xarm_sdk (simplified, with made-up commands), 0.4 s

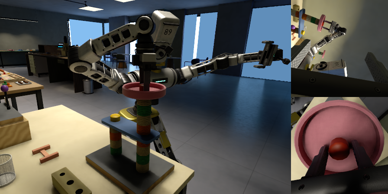R 359 -300 386, 0 -1 -100, 93 -36 0, 48. L 480 343 499, -1 -100 2, 14 2 99, 110. Base. Camera 874 -683 533, -77 58 -28, 60 80 2
right.set_servo_cartesian([359.4, -300.0, 386.4, 179.9, 0.3, 68.6])
right.set_gripper_position(372)
left.set_servo_cartesian([479.8, 342.9, 498.6, 88.9, 7.8, -0.7])
left.set_gripper_position(850)
base.move(0.0, 0.0, 0.0)

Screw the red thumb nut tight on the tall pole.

right.set_servo_cartesian([359.8, -300.0, 386.3, 180.3, 0.1, 120.4])
left.set_servo_cartesian([479.7, 343.0, 498.6, 88.9, 7.8, -0.7])
